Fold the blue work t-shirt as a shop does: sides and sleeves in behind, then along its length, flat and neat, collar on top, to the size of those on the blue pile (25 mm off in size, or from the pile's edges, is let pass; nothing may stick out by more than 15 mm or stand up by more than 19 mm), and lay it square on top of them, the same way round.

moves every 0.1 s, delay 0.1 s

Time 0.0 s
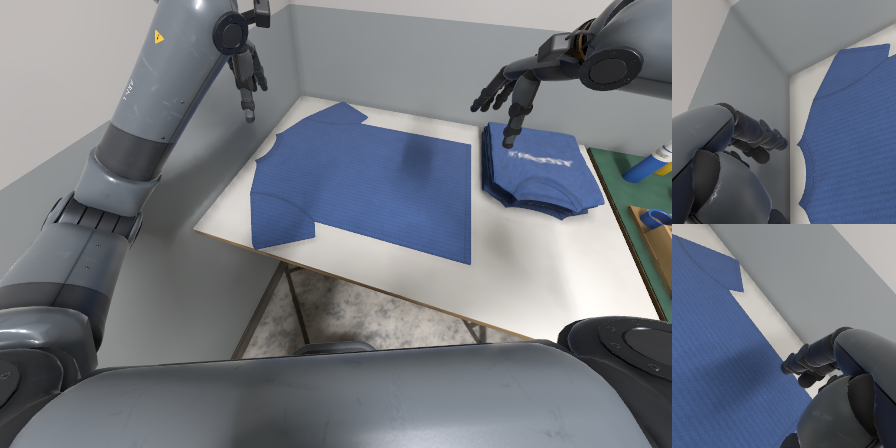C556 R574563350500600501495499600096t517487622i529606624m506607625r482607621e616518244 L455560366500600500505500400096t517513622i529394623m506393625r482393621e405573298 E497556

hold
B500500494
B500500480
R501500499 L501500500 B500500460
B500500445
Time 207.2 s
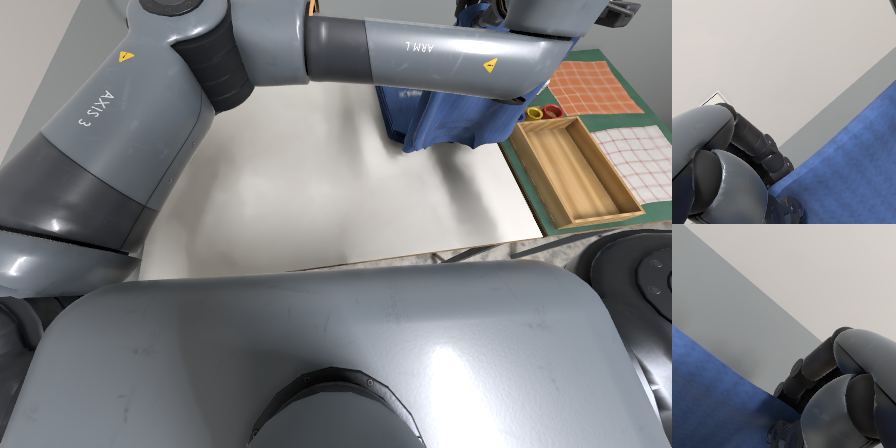C568 R605555370496597524483476595003t516540622i525558625m506560624r487555622e618519246 L556556364504587550493550414003t518460622i525440625m506441625r487447621e462539313 E497569

hold
hold
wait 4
R500501502 L500502501e499496500
R500502503 L500504503e499497500
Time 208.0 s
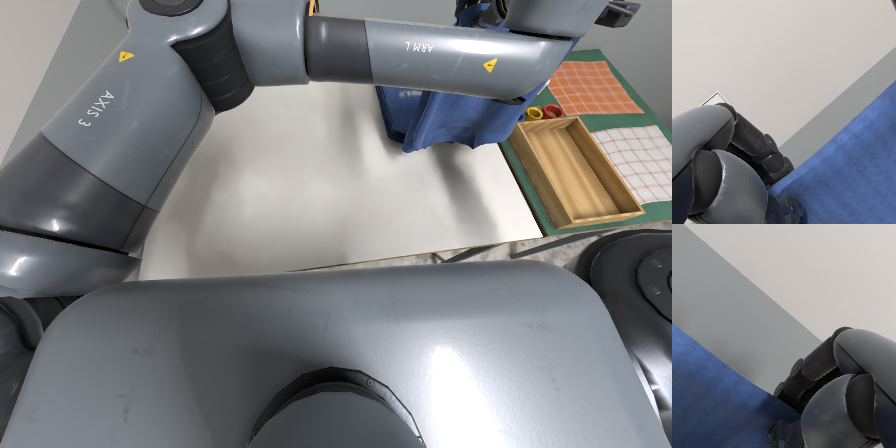C568 R605555370496597524483476595003t516540622i525558625m506560624r487555622e618519246 L556556364504587550493550414003t518460622i525440625m506441625r487447621e462539313 E497569

R500503504 L499505505e500501500
R500504505 L499506506
R500504506500501500500 L499507506
R500504507 L500507506
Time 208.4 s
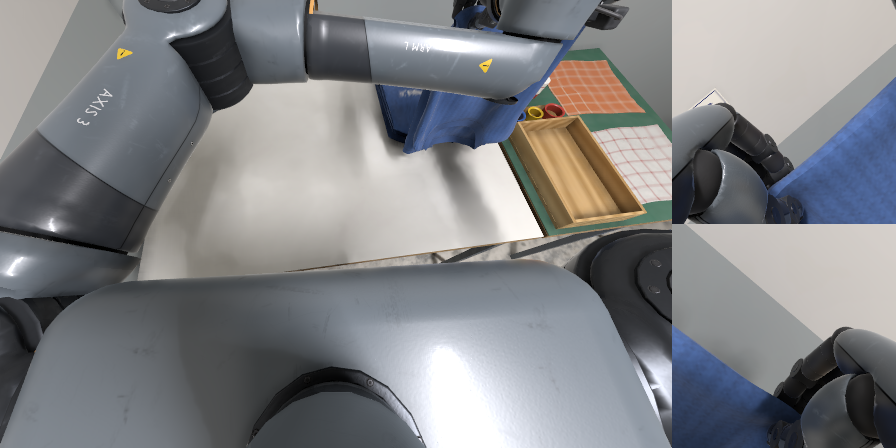C568 R605556372496597524483476595003t516540622i525558625m506560624r487555622e618519248 L556558367504587550493550414003t518460622i525440625m506441625r487447621e462538313 E497569

R499505508 L500507508
R499505509 L500508509
R500505510500501500500 L499508510
R499505511 L499507510
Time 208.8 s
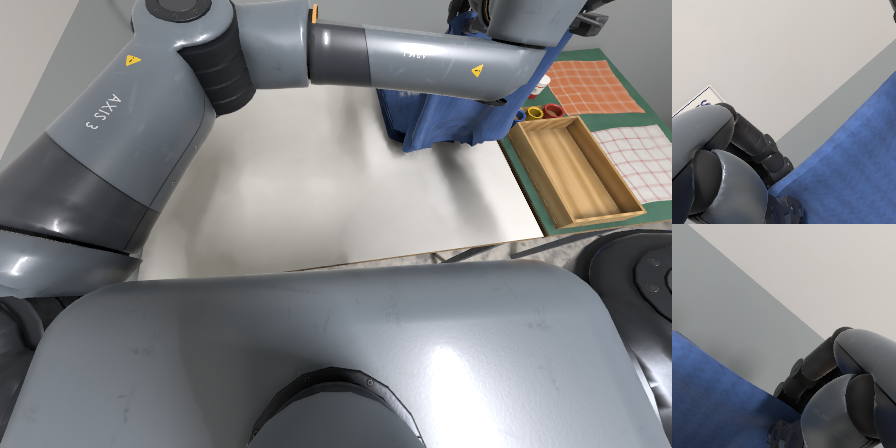C568 R605558376496597524483476596003t516540622i525558625m506560624r487555622e618520251 L556561370504587550493550414003t518460622i525440625m506441625r487447621e462540313 E497569

R499505511 L499506511
R499505512 L498506512
R499504513 L498505513
R498504514 L498504514
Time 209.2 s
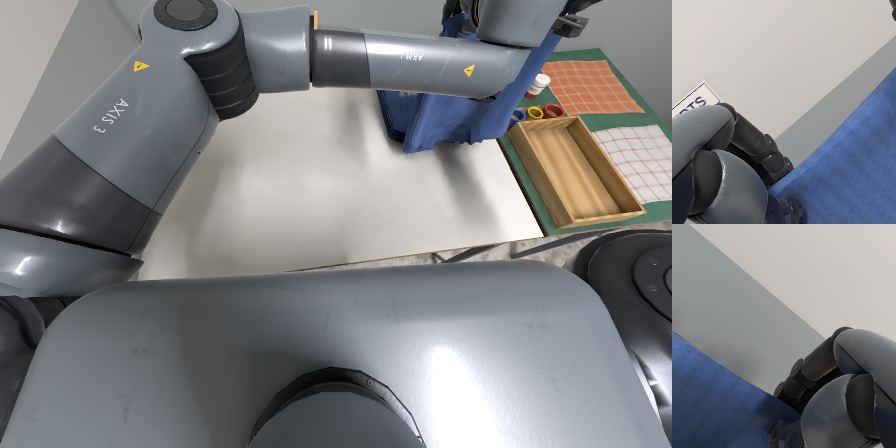C568 R605561381496597523484476596003t516540622i525558625m506560624r487555622e619522256 L556564375504587550493550414003t518460622i525440625m506441625r487448621e462541313 E497569

R497504515e498501514 L498503514499500500500
R498503515 L497503514
R498502515 L497503515
R497504515 L498504515
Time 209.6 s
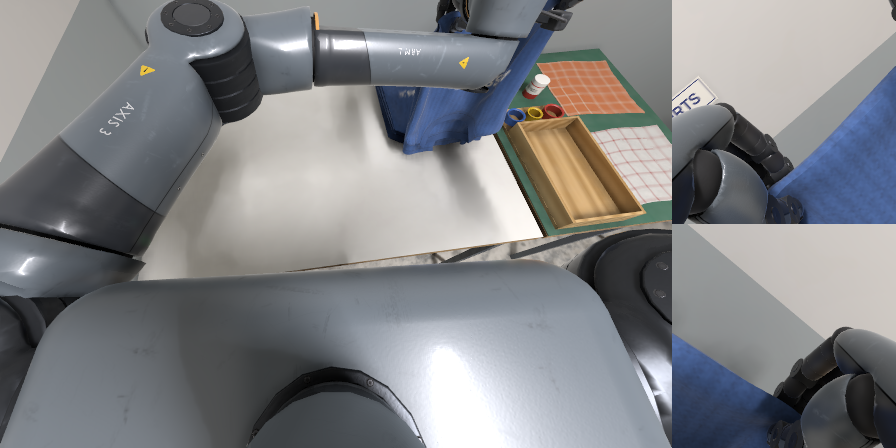C568 R604563388496597523484476596003t516540622i525558625m506560624r487555622e618523263 L555566382504587549493549413003t518460622i525440625m506441625r487448621e463542313 E497569

R497504515 L498504514
R498504514 L498504514
R499504514 L498504514499500500500e504497499
R498504513 L498504513e504497499
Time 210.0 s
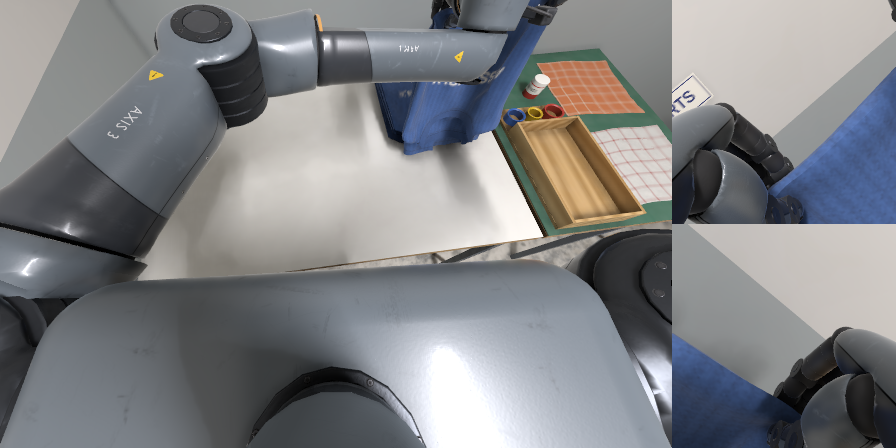C568 R603565394496597523484476596003t516540622i525558625m506560624r487555622e617525269 L554568388504587548493548413003t518460622i525440625m506441625r487448621e465543312 E497569

R498504512e496502512 L498503512
R498504512 L498504511
R498503512 L498504511
R499505510 L497504510
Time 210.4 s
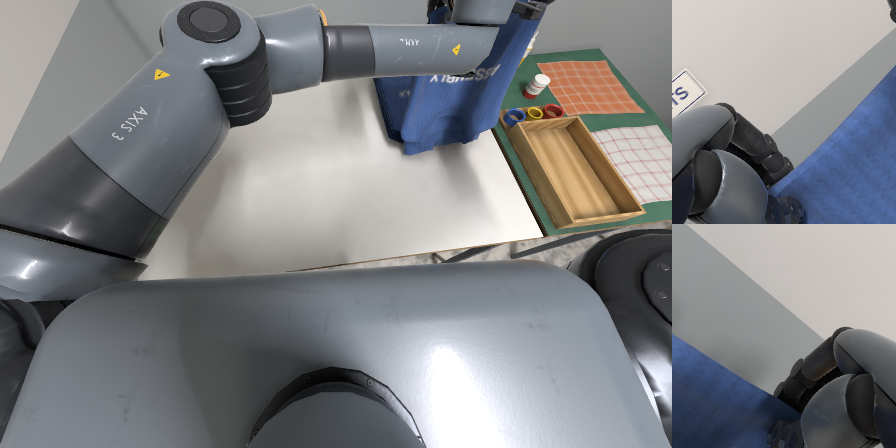C568 R603567400496597523484476596003t516540622i525558625m506560624r487555622e615526275 L554570393503588548493548412003t518460622i525440625m506441625r487448621e466543312 E497569

R499503509 L498503510
R499504509 L499503509
R499503508 L499502507
R499502507 L499502506499500500500
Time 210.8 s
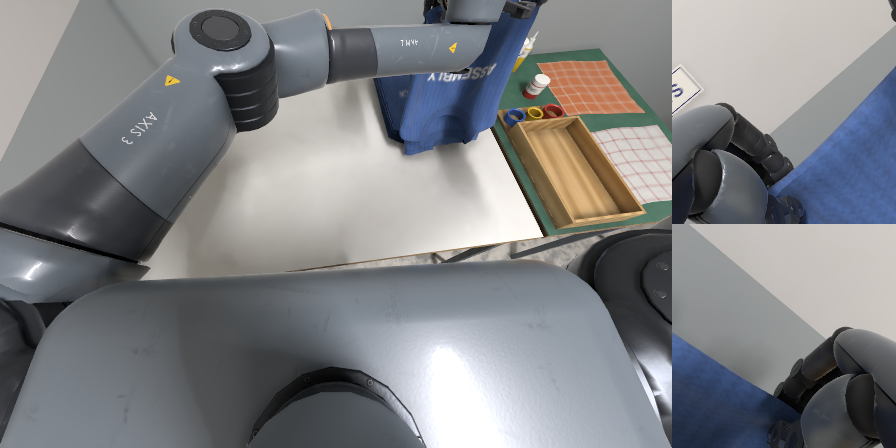C568 R602569404496597523484476596003t516540622i525558625m506560624r487555622e613528279 L553572398503588548493548412003t518460622i525440625m506441625r487448621e468544311 E497569

R499501505 L499502506
R499501504 L499501505
Le501498500
hold
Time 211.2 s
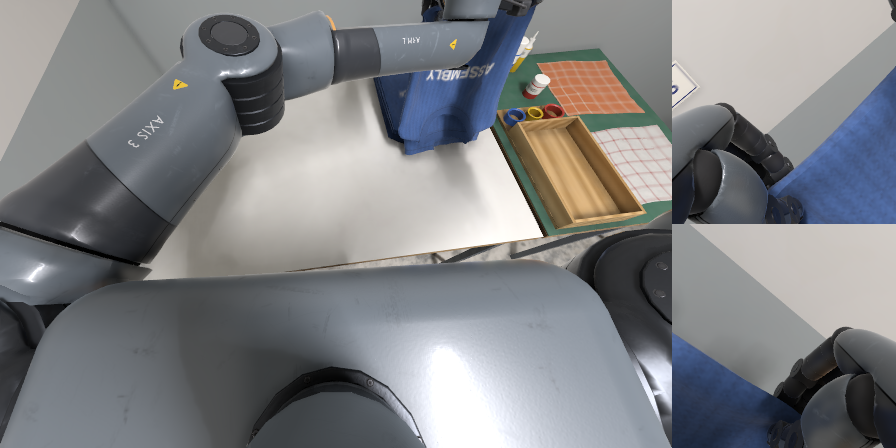C568 R602570406496597523484476596003t516540622i525558625m506560624r487555622e612529282 L553573400503588547493547412003t518460622i525440625m506441625r487448621e470544310 E497569

hold
hold
L499500500
hold
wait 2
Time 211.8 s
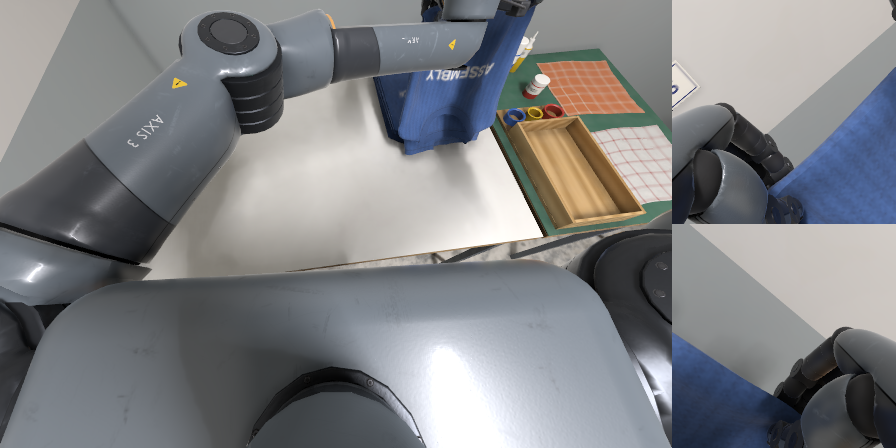C568 R602570406496597524484476596003t516540622i525558625m506560624r487555622e612529282 L553573400503588547493547412003t518460622i525440625m506441625r487448621e470544310 E497569

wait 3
L499500499
R500500499 L500500498 B501500499
R499500497 L499499497 B503500498
R499499496 L499499496 B504500497
R498500496 L498500496 B505500496
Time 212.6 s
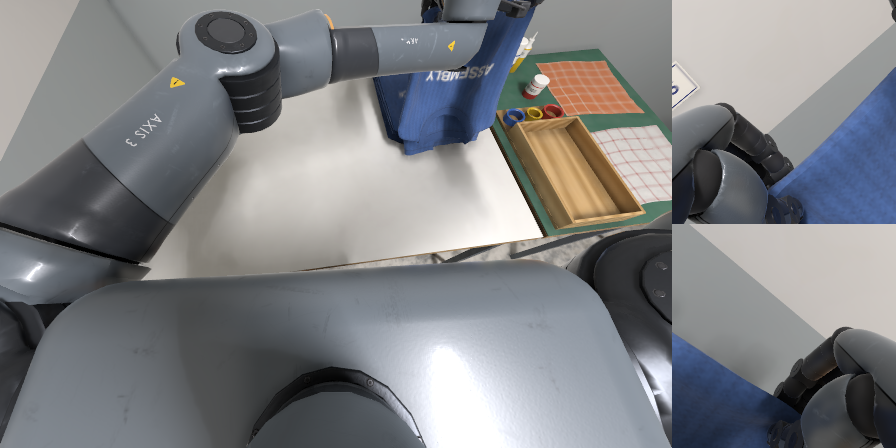C568 R602570406496597524484476596003t516540622i525558625m506560624r487555622e612529282 L553573400503588547493547412003t518460622i525440625m506441625r487448621e469544310 E497569

R497500495 L498500494 B506500496
R497499494 L497500493500499500500 B508500495
R496499494500499500500 L496500493 B509500495
R495500494 L495500492 B509500494
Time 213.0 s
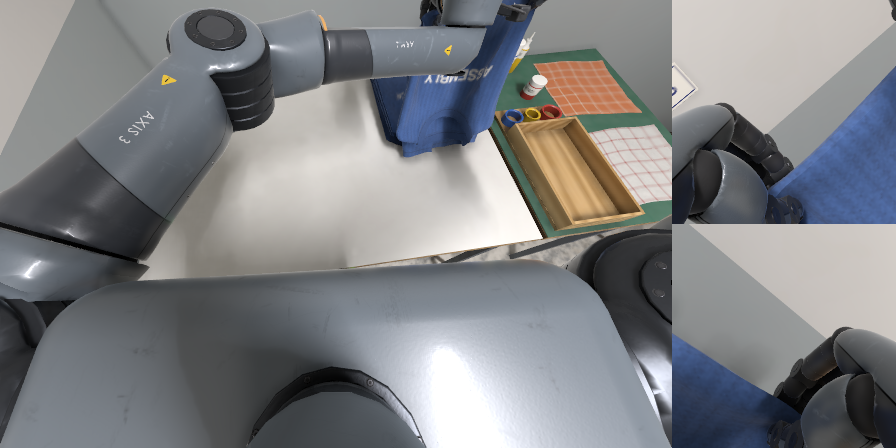C568 R601570403496597524484476596003t516540622i525558625m506560624r487555622e613528279 L552573397503588547494547412003t518460622i525440625m506441625r487448621e467544311 E497569

R494500494500499500500 L494500492500499500500 B510500494
R494499492500499500500 L493499490 B512500493
R493499491500499500500 L493499489500499500500 B513500493
R492500492500498500500 L493500490e490497504 B513500492
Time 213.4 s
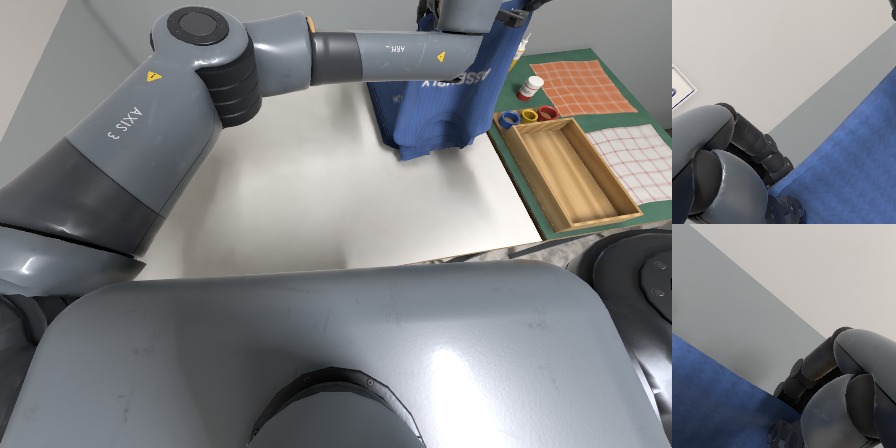C568 R598570400496597524482476595003t516540622i525558625m506560624r487555622e614528277 L549573393503588547495547412003t518460622i525440625m506441625r487448621e463544312 E497569

R492500491 L492500489500498500500e490496503 B514500492
R492500490500499500500 L492499488 B514500491
R491500489500498500500 L491500487499498500500 B515500491
R491499490 L491500487 B516500491
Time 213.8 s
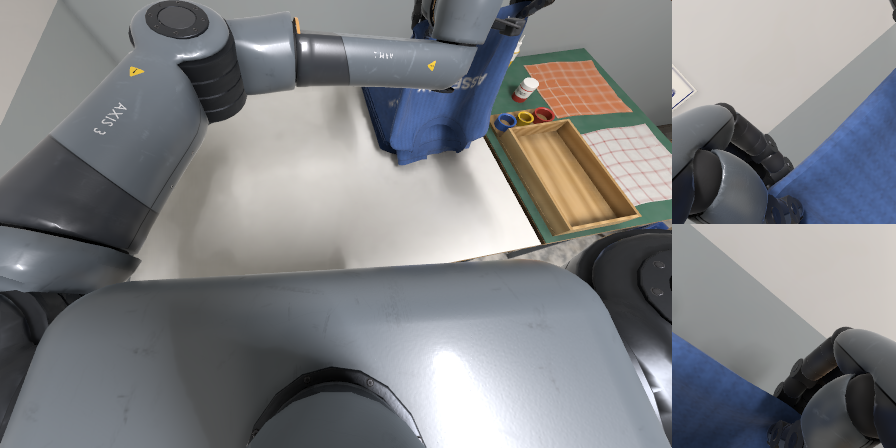C568 R595570396495597524480476595003t516540622i525558625m506560624r487555622e616527273 L546573388502588547497547412003t518460622i525440625m506441625r487448621e458544313 E497569

R490499490500498500500 L491500487500498500500 B516500491
R489500490 L491500487 B516500490
R490499489500498500500 L490500486500498501500 B517500490
R490499488500498500500 L490499485 B518500490
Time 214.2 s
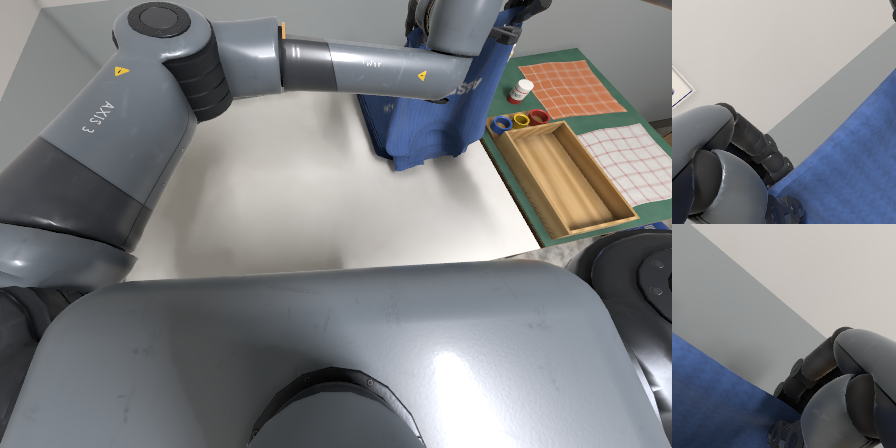C568 R590570392495597524478476594003t516540622i525558625m506560624r487555622e617526269 L542573382501588547499547412003t518460622i525440625m506441625r487448621e453544314 E497569

R490500489499498501500 L490500486500498500500 B517500490
R489500489499498501500 L490500486499498500500 B517500489
R490499489500498500500 L490500486499498500500e491498501 B517500490
R490499488500498500500 L491499485500498500500e492497501 B517500490
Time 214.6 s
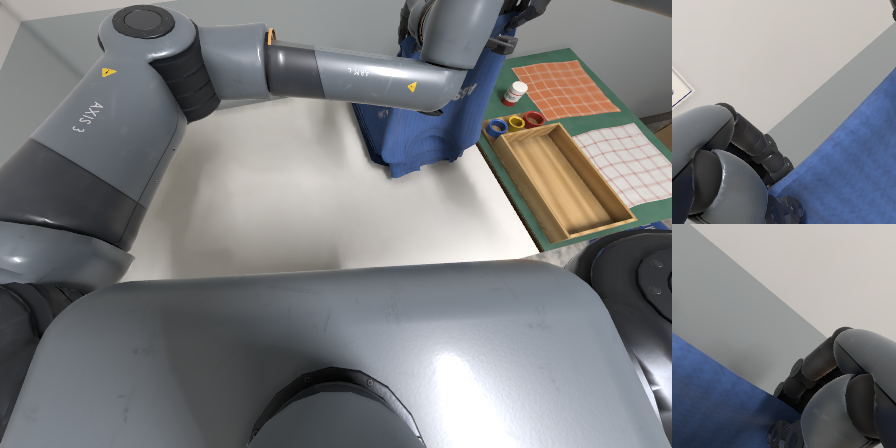C568 R586570387494597523475476594003t516540622i525558625m506560624r487555622e617525266 L537573376499588547502547412003t518460622i525440625m506441625r487448621e448545314 E497569

R489500489500498500500 L490500485500498501500 B517500490
R489499489500498500500 L490500486500498501500 B517500490
R490499490500498500500 L491500487500498500500 B516500491
R490500490500498500500 L491500487500498500500 B515500491
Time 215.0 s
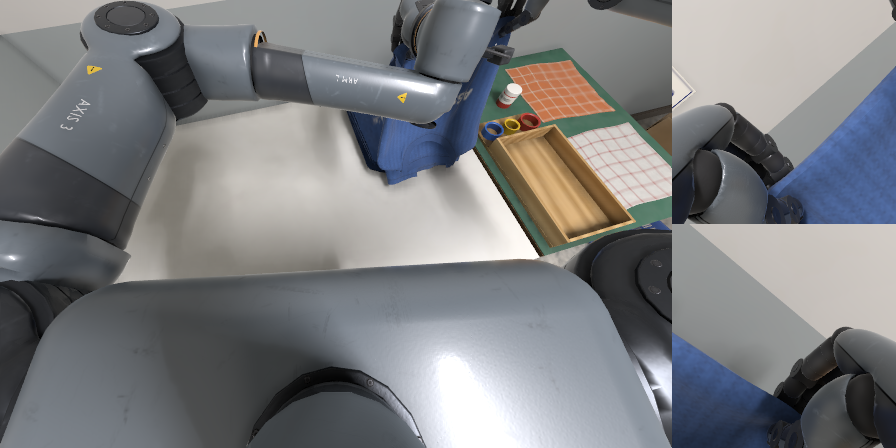C568 R581570383493597523472476593003t516540622i525558625m506560624r487555622e618524263 L533573370498588547504547412003t518460622i525440625m506441625r487448621e445544315 E497569

R490499490500498500500 L491499486500498500500 B515500491
R491499490 L492499487499498500500 B515500491
R492500491500498500500 L492500489 B514500492
R491500492 L492500490500498501500 B513500492
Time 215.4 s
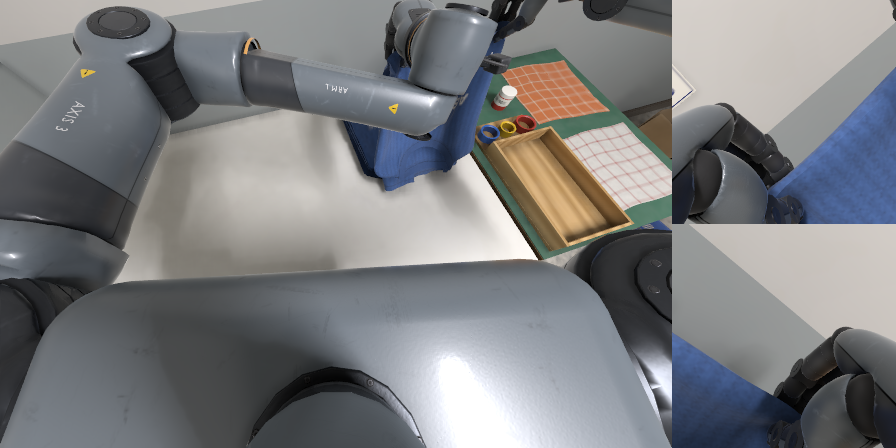C568 R577570379493597523470476592003t516540622i525558625m506560624r487555622e618523260 L530573365497588547507547412003t518460622i525440625m506441625r487448621e442545315 E497569

R491499492500498500500 L492500489 B512500493
R492499492 L493500489500499500500e495498500 B511500494
R493499493499499500500 L493499490500498500500 B510500494
R493500494499499500500 L494499492 B509500495
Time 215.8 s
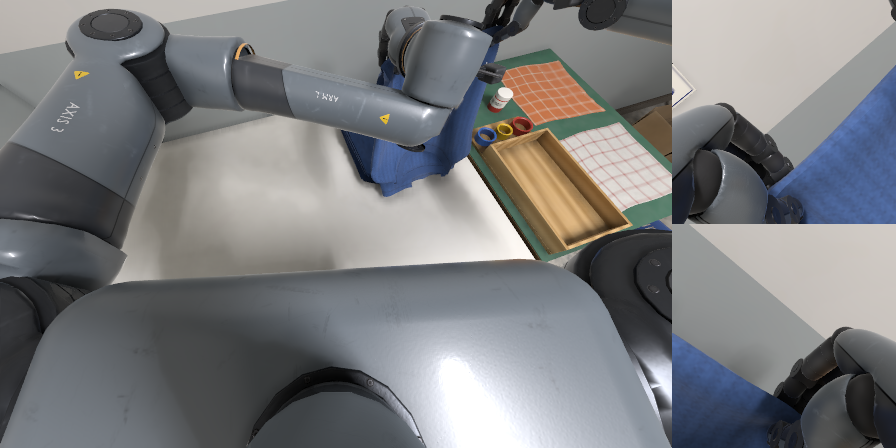C568 R574570375492597523467476591003t516540622i525558625m506560624r487555622e618523258 L526573361496588547509547412003t518460622i525440625m506441625r487448621e440546315 E497569

R494500495500499501500 L495500493 B508500495
R495500496500499501500 L495500494500499500500 B507500496
R495499496500499500500 L495500495 B506500496
R496499497 L496499495500499500500 B505500498
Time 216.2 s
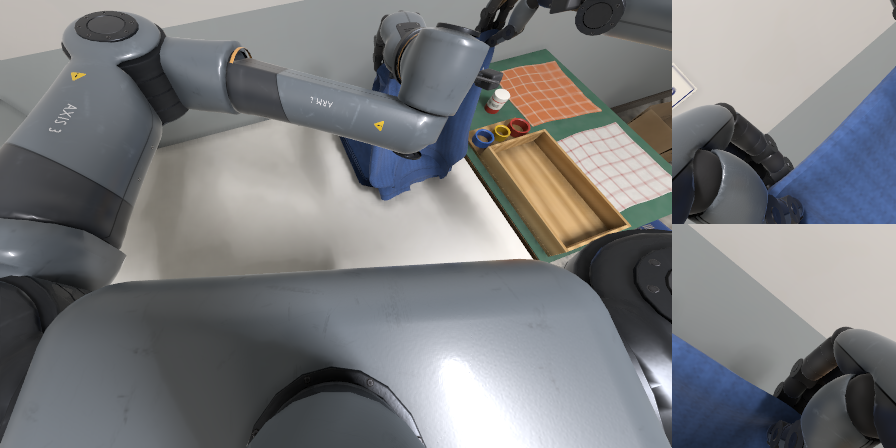C568 R571570373491597522466476591003t516540622i525558625m506560624r487555622e619522257 L524573358494588547510547412003t518460622i525440625m506441625r487448621e438546316 E497569

R496499498500499500500 L497499496 B504500498
R496500499500499500500 L497499498 B503500499
L497500499500499500500
R497500500500499500500 L497500500
